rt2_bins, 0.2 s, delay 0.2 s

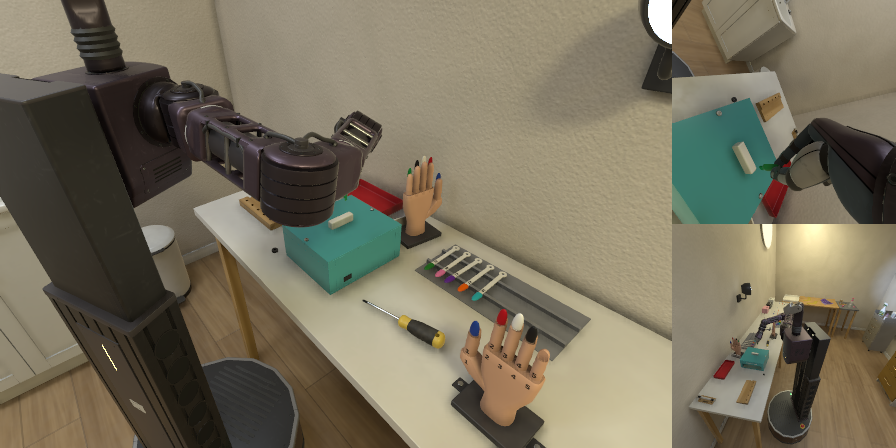R 287 -336 232, 40 -11 -91, 26 96 0, 0, tips 13 32 104, 14 43 105, 5 38 54, -8 35 49, -18 34 44. Base. Camera -392 -681 644, 73 40 -56, 46 -89 -4

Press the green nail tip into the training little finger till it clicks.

0 110 96 137 127 128 95 255 128 128 128 128 128 128 128 128 128 128 128 128 128 128 128 128 128 128
